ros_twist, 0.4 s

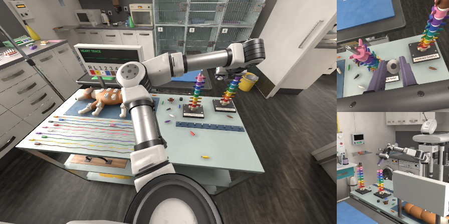R 794 -204 322, 70 1 -71, 1 -100 0, 26. Base. Camera 250 8 607, 69 7 -72, 10 -100 0

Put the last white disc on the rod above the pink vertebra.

twist: {linear: {x: 0.098, y: 0.164, z: 0.080}, angular: {x: 0.00, y: 0.00, z: 0.00}}
gripper: {position: 0.000}
cmd_vel: {linear: {x: 0.000, y: 0.000}, angular: {z: 0.000}}
